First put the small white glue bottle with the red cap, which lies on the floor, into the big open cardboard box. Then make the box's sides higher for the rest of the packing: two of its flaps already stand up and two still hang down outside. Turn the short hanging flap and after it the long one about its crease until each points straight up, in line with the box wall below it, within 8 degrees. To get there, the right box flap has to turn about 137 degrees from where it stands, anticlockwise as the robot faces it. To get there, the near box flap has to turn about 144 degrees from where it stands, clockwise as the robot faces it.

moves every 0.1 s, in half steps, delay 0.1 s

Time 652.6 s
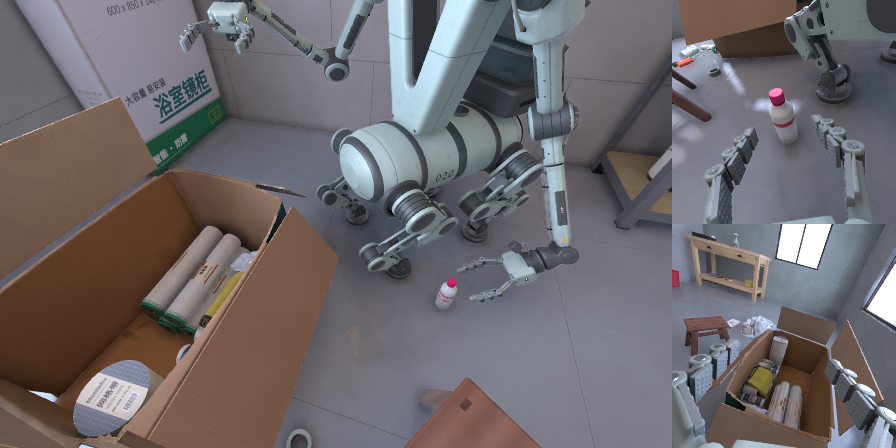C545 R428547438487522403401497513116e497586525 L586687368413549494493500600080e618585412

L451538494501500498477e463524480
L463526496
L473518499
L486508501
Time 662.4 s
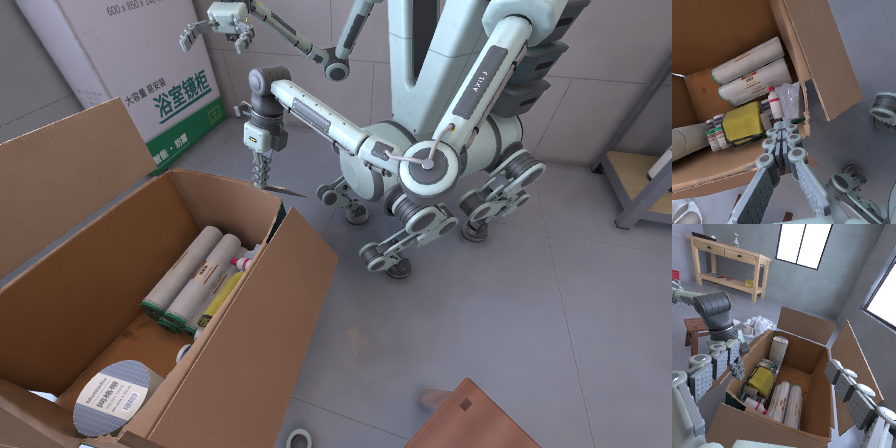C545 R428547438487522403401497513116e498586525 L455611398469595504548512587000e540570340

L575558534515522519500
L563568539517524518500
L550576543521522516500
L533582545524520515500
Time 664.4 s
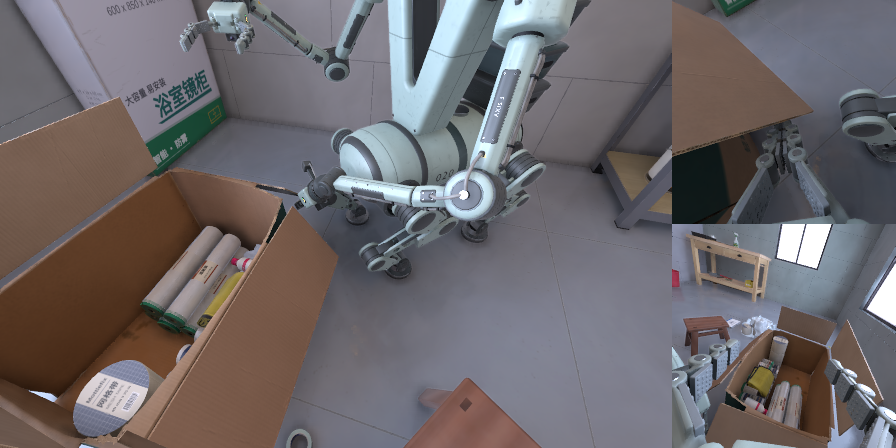C545 R428547438487522403401497513116e498586525 L465659430455575549574500568000e555584352

L494496524500502500500
L502484526
L508472532502502501500
L513452539503506504500e489488487
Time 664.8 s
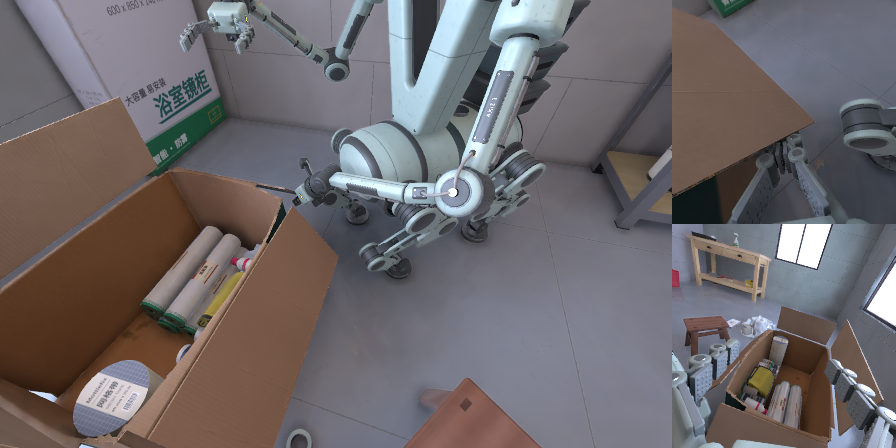C545 R428547438487522403401497513116e497586525 L464657436456575549574500567000e554586354

L514436542504508505500e472474471
L511422538506510506500e482480474
L509416530509510505500e493486480
L506414519509506505500e496484478
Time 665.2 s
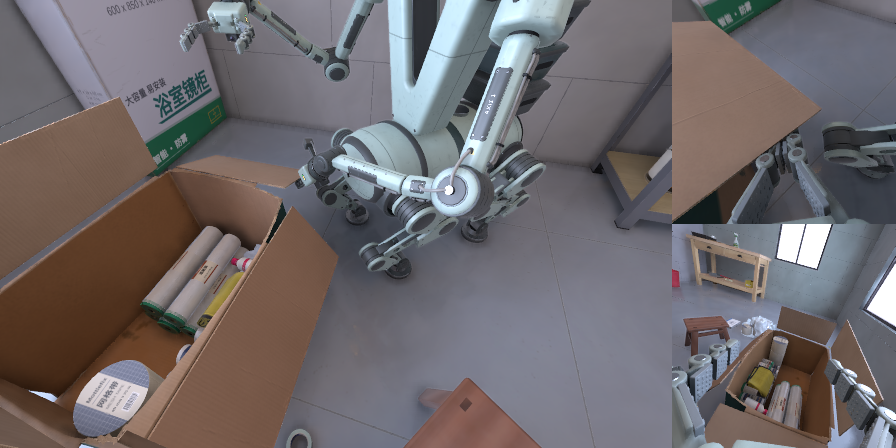C545 R428547438487522403401497513116e498586525 L467643444456572554578500562000e551582349

L501410510508504507500
L497408501508498507500
L496410491507490504500
L494412481507484504500
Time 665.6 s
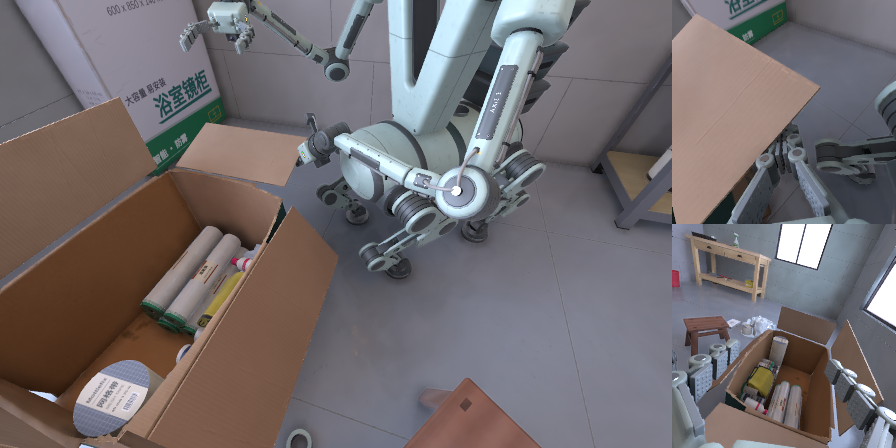C545 R428547438487522403401497513116e498586525 L468624445453566558578500562000e553579345

L489414469506480506500
L485420460504478505500
R500500500500500500460 L483426452504480505500e515488481
R500500500500500500460 L479434441504482505500e512480470
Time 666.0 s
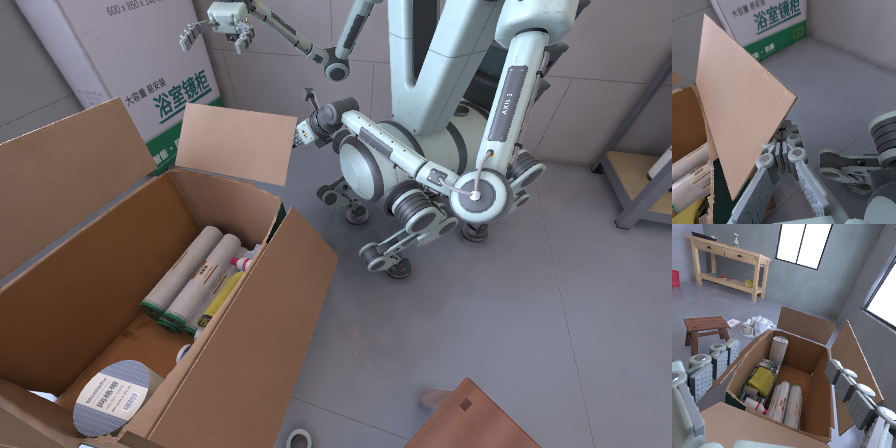C545 R428547438487522403401497513116e498586525 L466606438443563553568500573000e557578342

R500500500500500500460 L477444433503484504500
L477458433503488504500
L479470438503492504500
R500500500500500500460 L483482452501494503500
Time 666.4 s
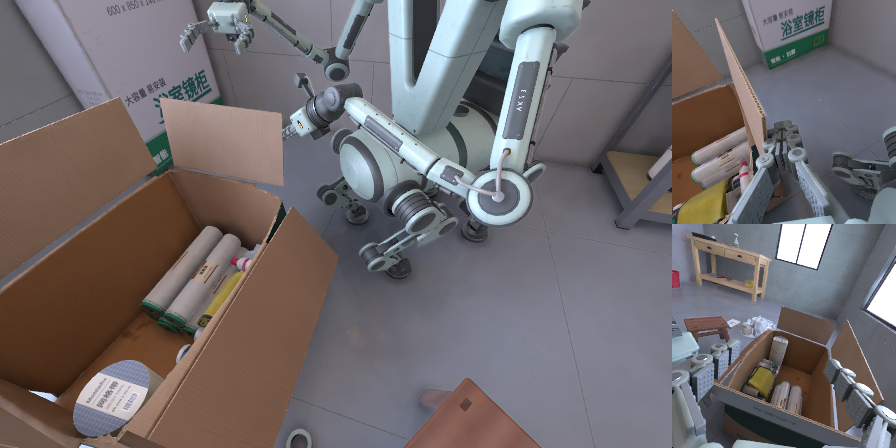C545 R428547438487522403401497513106e497586525 L461595424436559548560500580000e560573335

R500500500500500500460 L488490467
R500500500500500500466 L495496484
L498500495
hold
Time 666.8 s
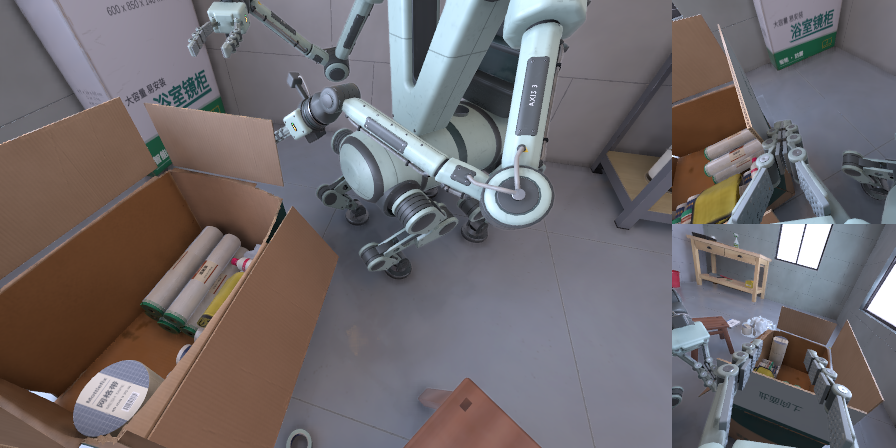C545 R428547438487522403401497513056e497586525 L459593418434559547558500581000e561571332

hold
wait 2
R514522494503498499460 L520500506
R531546489507496499460 L542502507
R543564487510492499460 L554504493502500501500
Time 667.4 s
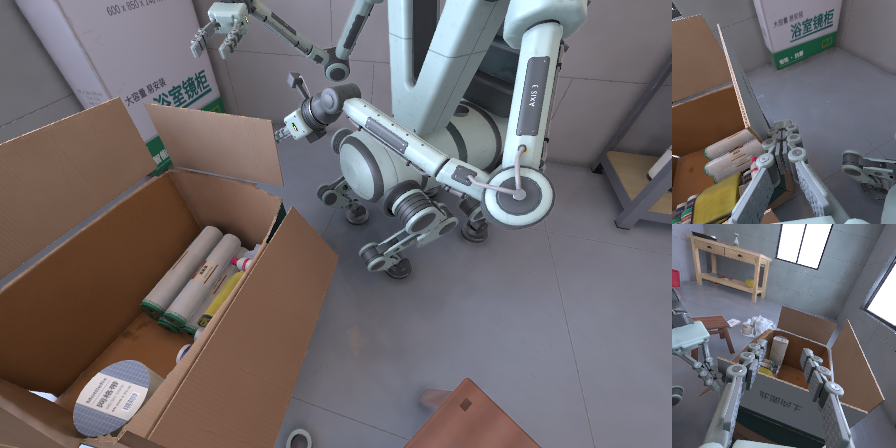C545 R430551437488523404401498512052e501587525 L462593419434559547558500581000e564571332

R551576485511490497500 L554506475
R555584482513490498460e554512504 L554510450501502503500e573448453
R558586481513490500465e554510502 L553512431503504504500
R558586481513490500500 L553510419
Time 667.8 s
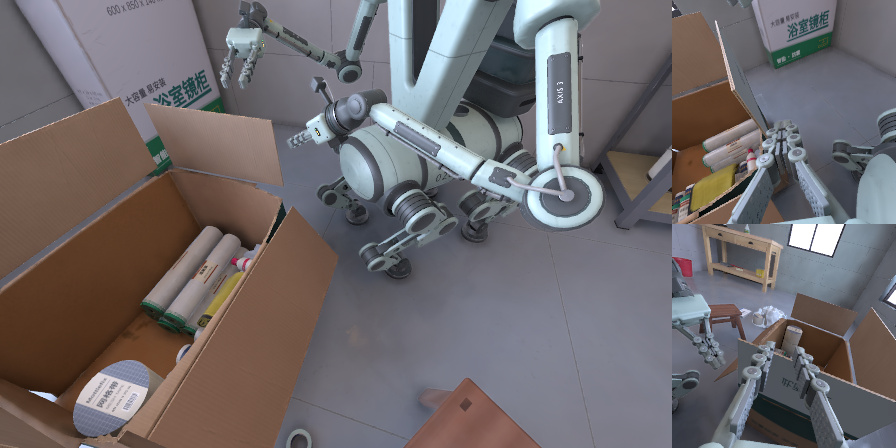C545 R439565434493530405400498506022e509589526 L473594413434558548559500581000e576566327

R556586480513490498500 L552508417
R557586478513490498500 L550506416501500503500
R555588478514490499500 L552506417
R554588477514490499500e534504496 L555504418500498500500
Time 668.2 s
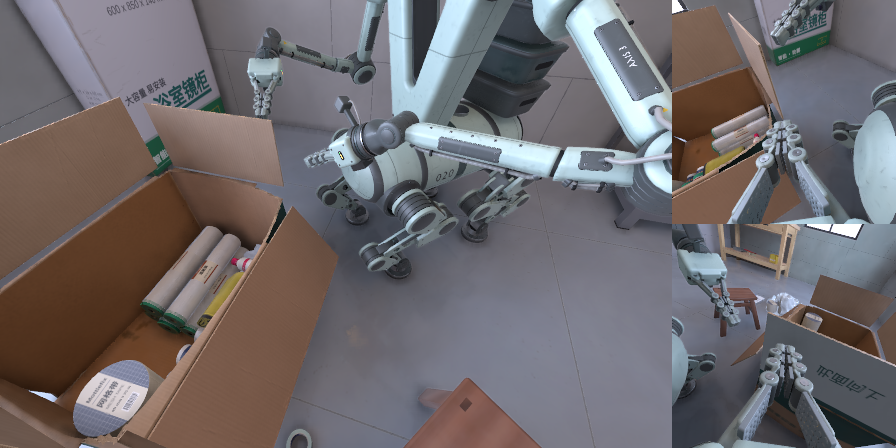C545 R454587429501540408400498498000e522590528 L486596393433555550560500580000e597539315

R549584476513492500500e532506492 L553500422
R538566480511494501500e522504494 L545500438499498497500
R526548485509494500500e512502495 L532500454
R524542486507494499500e507502495 L526500464500498500500
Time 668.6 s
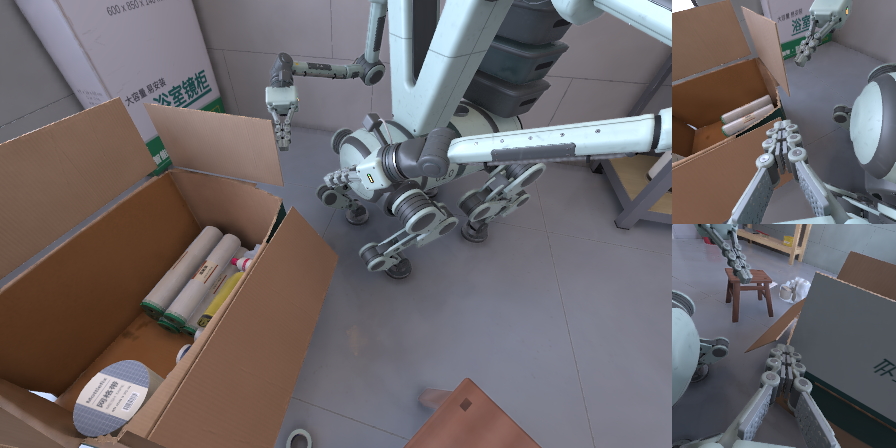C545 R463603424506548413400499492000e527591526 L497596378433556548558500581000e606522313

R522542485507496499500e508504493 L526500464500498500500
R520542484507496499500 L529500463
R518540483506496501500 L529498463500498500500
R518540483506496501500 L528498465
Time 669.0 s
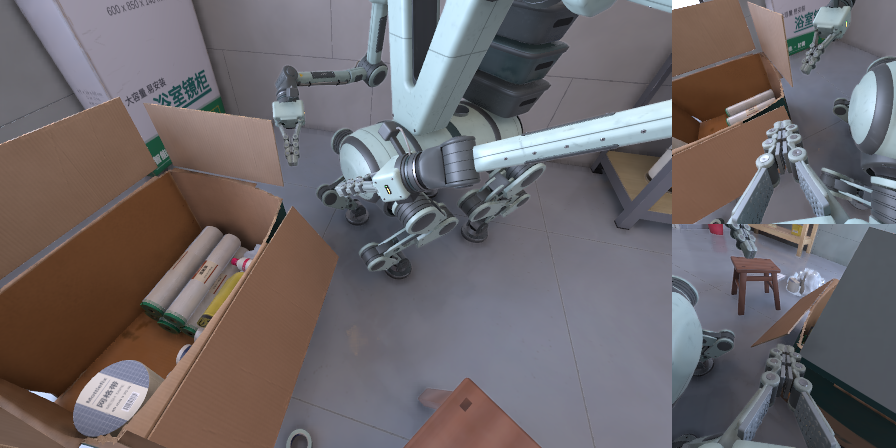C545 R468612421509552415401499488000e528592525 L503596369432556547557500582000e611513315

R519540481504496500500 L529498463498498499500
R515532485504496500500e492500502 L521498470
R507514492e467486532 L509498487
Re447474556
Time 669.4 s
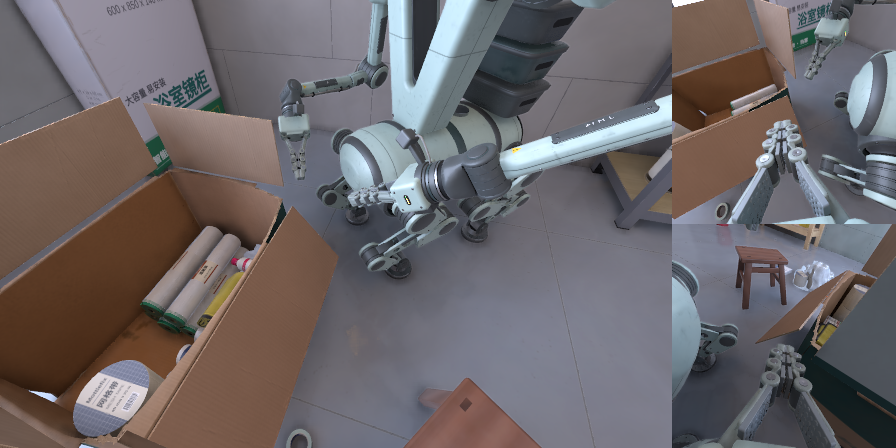C545 R471620417512555417401499486000e526591526 L508595363432557546556500583000e614508316

Re439466558
R499500502e439464554
Re439462546
Re439460542
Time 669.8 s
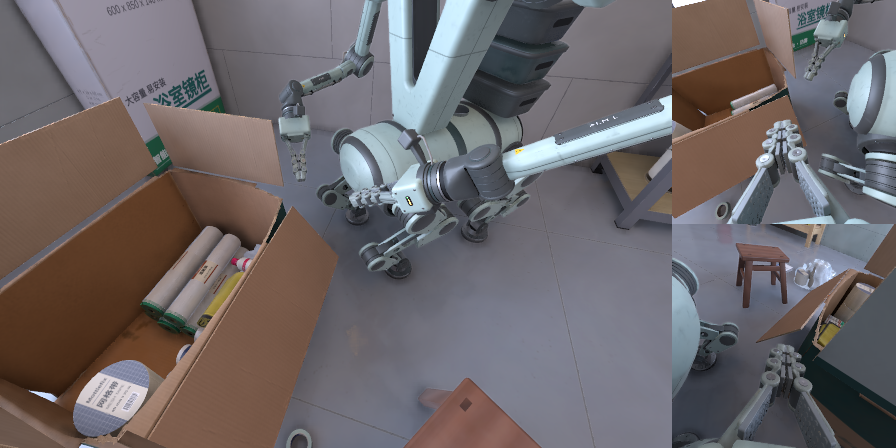C545 R471620417511556418401499486000e512583538 L508595363432557546556500583000e614508316

Re440458536
Re440458531
Re441458525
Re444458520
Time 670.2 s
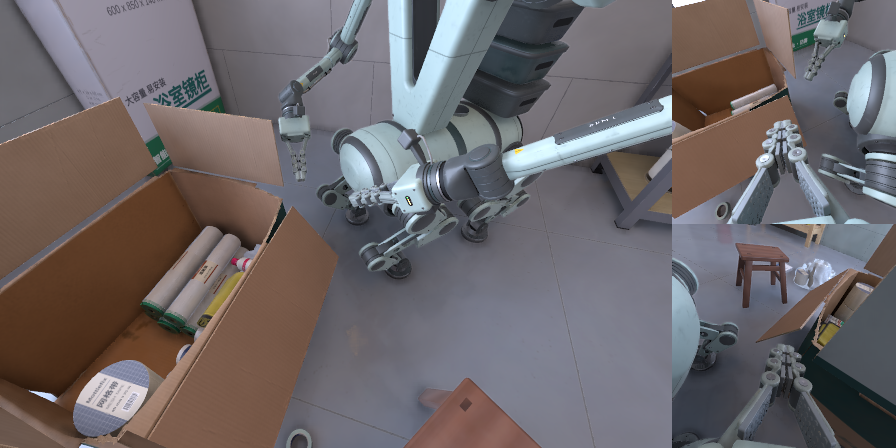C545 R471620417511556418401499486000e499574544 L508595363432557546556500583000e614508316

R507520490503498499500e460480499 L513500484500498500540
R521556470507494499500e484520466 L534498454500496500540
R529580454511492501500 L542496443500496500540
R531586451512492502500 L536496449500498500540e533474520
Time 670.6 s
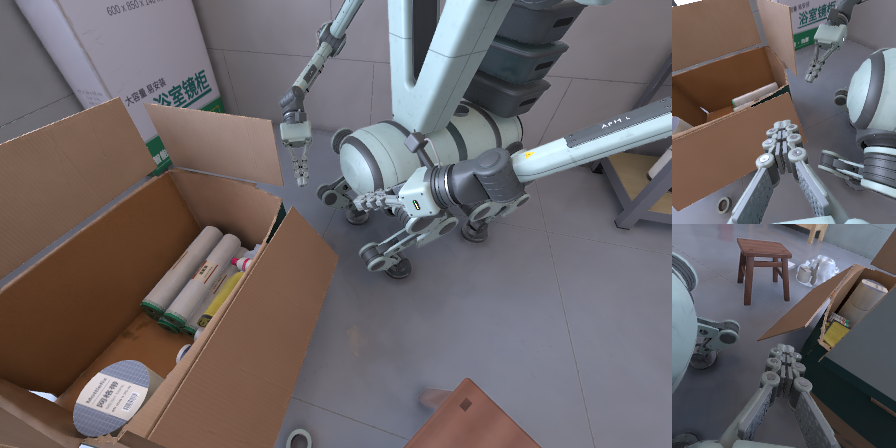C545 R474628413514558420401500483000e494576538 L513595356431557544554500584000e619503319

R527586451512494502500 L524498468501498498540e522488514
R523586453510494503500 L510500485501498498540
R516574461508494502500 L504500497500500500537
R512560473
